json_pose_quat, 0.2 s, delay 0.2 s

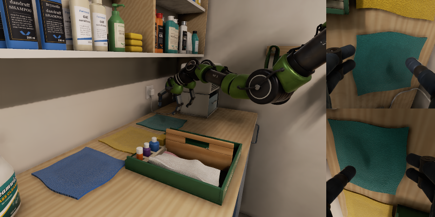R 711 -281 127, 29 3 -96, -95 -10 -29, 71, tips 0 -45 145, 12 43 147, -12 44 147. L 718 -117 128, 29 -1 -96, 96 -4 29, 71, tips 0 45 146, 12 -43 147, -12 -44 147. Base. Camera 324 724 386, 43 -86 -27, -89 -45 2
{"right": {"position": [0.711, -0.281, 0.127], "rotation": [0.110, -0.736, 0.661, -0.098], "gripper": 0.071, "thumb": [0.000, -0.045, 0.145], "index": [0.012, 0.043, 0.147], "middle": [-0.012, 0.044, 0.147]}, "left": {"position": [0.718, -0.117, 0.128], "rotation": [0.107, 0.713, 0.685, 0.102], "gripper": 0.071, "thumb": [0.000, 0.045, 0.146], "index": [0.012, -0.043, 0.147], "middle": [-0.012, -0.044, 0.147]}, "base": [0.000, 0.000, 0.000]}

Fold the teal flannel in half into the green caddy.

{"right": {"position": [0.712, -0.283, 0.126], "rotation": [0.110, -0.736, 0.661, -0.097], "gripper": 0.072, "index": [0.012, 0.044, 0.147]}, "left": {"position": [0.719, -0.119, 0.127], "rotation": [0.106, 0.713, 0.685, 0.102], "gripper": 0.072, "index": [0.012, -0.044, 0.147], "middle": [-0.012, -0.043, 0.147]}, "base": [0.026, -0.016, 0.000]}
